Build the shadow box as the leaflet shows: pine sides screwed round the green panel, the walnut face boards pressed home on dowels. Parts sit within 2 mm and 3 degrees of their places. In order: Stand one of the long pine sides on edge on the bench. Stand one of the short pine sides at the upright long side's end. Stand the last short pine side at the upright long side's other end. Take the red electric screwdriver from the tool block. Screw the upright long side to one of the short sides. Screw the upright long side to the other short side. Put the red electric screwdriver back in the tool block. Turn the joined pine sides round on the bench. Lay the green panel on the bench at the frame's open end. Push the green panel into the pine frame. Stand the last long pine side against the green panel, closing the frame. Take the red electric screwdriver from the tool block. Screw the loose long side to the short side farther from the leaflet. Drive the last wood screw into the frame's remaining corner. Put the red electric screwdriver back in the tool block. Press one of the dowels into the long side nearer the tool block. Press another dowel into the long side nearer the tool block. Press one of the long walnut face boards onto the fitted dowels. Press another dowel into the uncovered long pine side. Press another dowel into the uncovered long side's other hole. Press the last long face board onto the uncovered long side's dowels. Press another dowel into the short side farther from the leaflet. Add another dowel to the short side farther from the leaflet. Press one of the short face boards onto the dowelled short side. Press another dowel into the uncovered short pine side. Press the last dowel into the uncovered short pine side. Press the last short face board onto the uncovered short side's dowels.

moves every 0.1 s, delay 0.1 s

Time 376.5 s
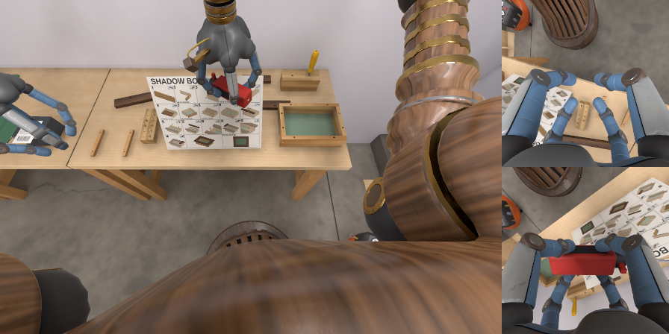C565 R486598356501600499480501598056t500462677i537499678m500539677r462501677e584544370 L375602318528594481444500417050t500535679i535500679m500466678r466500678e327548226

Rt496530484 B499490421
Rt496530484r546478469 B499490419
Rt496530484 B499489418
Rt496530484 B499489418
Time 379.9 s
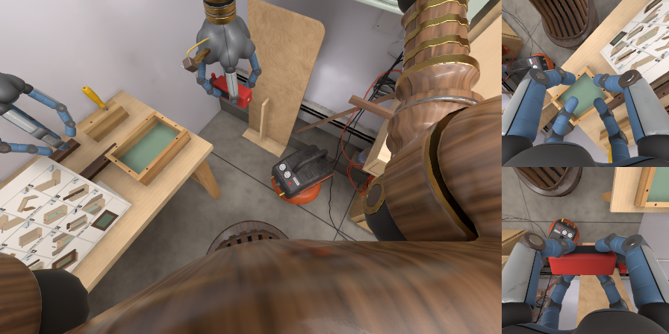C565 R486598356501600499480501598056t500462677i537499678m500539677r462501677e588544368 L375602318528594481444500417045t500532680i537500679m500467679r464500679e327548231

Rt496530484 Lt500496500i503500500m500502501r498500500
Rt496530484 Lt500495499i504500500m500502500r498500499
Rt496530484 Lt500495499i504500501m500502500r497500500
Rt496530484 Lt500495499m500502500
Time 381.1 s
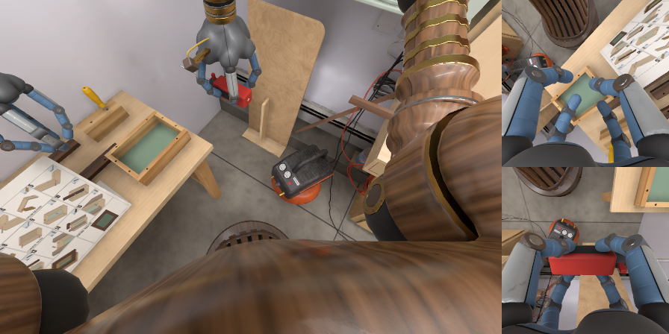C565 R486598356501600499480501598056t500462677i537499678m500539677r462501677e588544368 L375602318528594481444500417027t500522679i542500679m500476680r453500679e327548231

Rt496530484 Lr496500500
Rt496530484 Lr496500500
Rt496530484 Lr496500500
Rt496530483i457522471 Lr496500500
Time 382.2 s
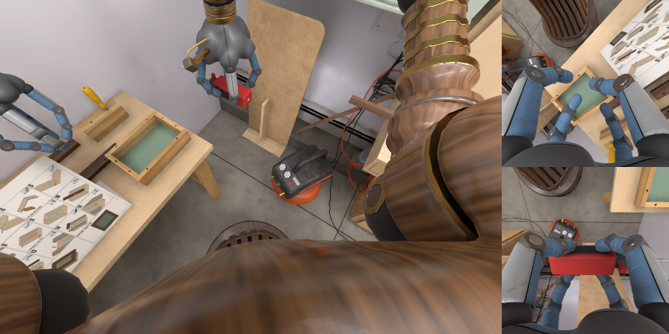C565 R486598356501600499480501598056t500462677i537499677m500539677r462501677e588544368 L375602318528594481444500417025t500522679i542500679m500478679r446500679e327548231

R498520494t496530484 L508513522
R496531493t496530484 L511521534
R495537491t496530484 L512525541e503513544
R494540489t496530484 L513527543e506511547
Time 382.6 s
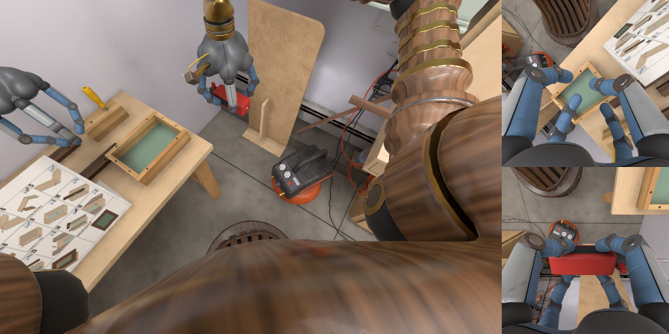C565 R484609354501600499480501598056t500463677i537499677m500539677r462501677e586551370 L378610330529594480444499417025t500522679i542500679m500478679r446500679e328553247

R494540488t496530484 L513526543e508512546
R495539488t496530484e494524503 L513526543e510516546
R495538489t496530484e493521502 L514526543e512515545
R495539489t496530484e492523502 L514527543e513514544
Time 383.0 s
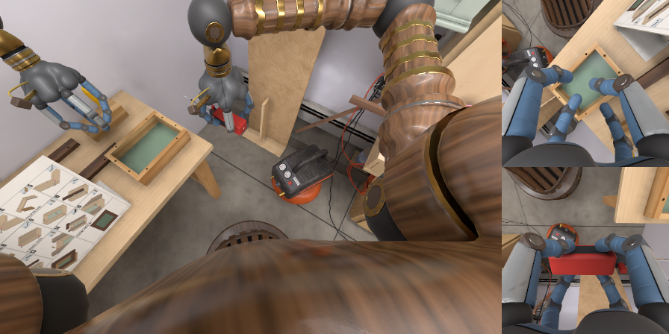C565 R481627349501600499480501598056t500462677i537499677m500539677r462501677e582561371 L384622349529594480444499417025t500522679i542500679m500478679r445500679e332559266

R494540489t496530484e493525502 L513527543
R494539489t496530484e492525501 L513526544
R494539489t496530484e491526500 L514527544
R495538491t496530484e491524499 L513526543
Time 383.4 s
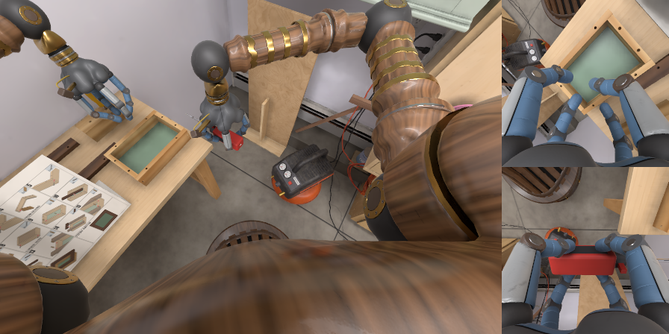C565 R478643345501600499480501598056t500462677i537499677m500539677r462501677e578568371 L389632366529593479444499417025t500522679i542500679m500478679r445500679e338563280

R496537492t496530484e492524498 L513528542
R495533494t496530484e493522498 L512528540502499501500
R495531496t496530484e494519498 L511530536
R495529499t496530484e495517498 L509534528
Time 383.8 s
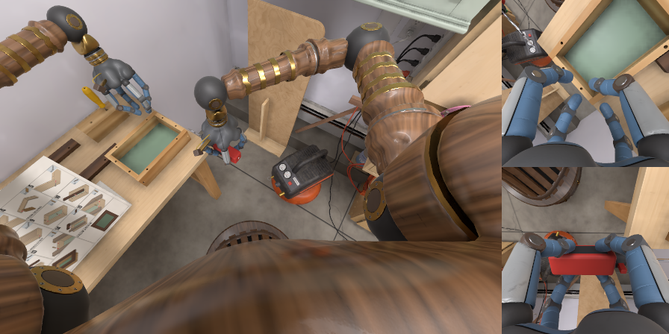C565 R476661342501600499480501598056t500463677i537499677m500539677r462501677e574580370 L394646384529594480445499417025t500522679i542500679m500478679r445500679e349570297

R496526500t496530484e497515498 L506536519
R497521500t496530484e497512498 L503531509
R498515501t496530484 L501523502
R499506500t496530484 L501512500
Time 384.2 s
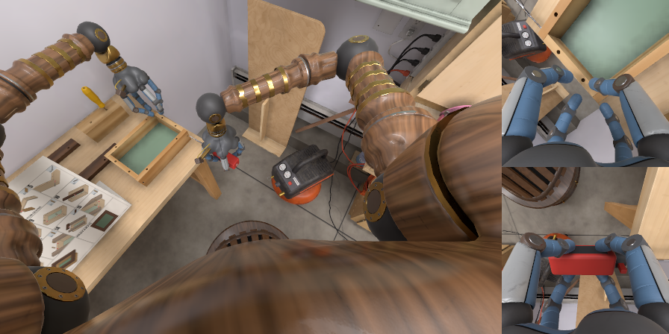C565 R473673342501600499480501598056t500462677i537499677m500539677r462501677e571586369 L396661393529594480445499417025t500522679i542500679m500478679r445500679e357578305

Rt496530484
Rt496530484 L501499499
Rt496530484
Rt496530484
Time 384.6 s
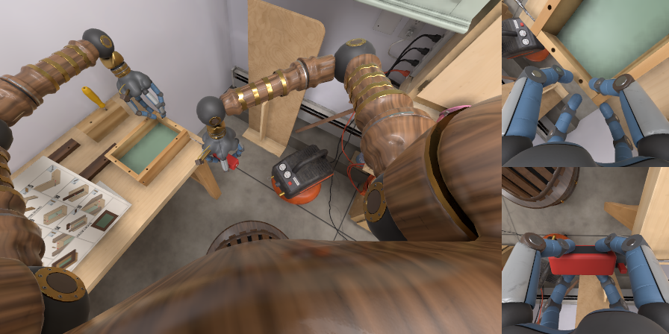C565 R473675343501600499480501598056t500462677i537499677m500539677r462501677e571587369 L397664394528594481445500417025t500522679i542500679m500478679r445500679e357580306

Rt496530484
Rt496530484 L501500499
Rt496530484 L501504498
Rt496530484 L501507498
Rt496530484 L501509498
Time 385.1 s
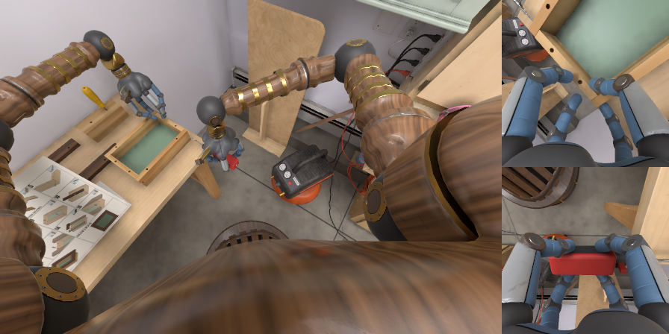C565 R473675343501600499480501598056t500462677i537499677m500539677r462501677e571587369 L396666394528594481445500417025t500522679i542500679m500478679r445500679e357581305

Rt496530484 L502509499
Rt496530484 L502508499
Rt496530484 L502507498
Rt496530484 L503510497i500500501
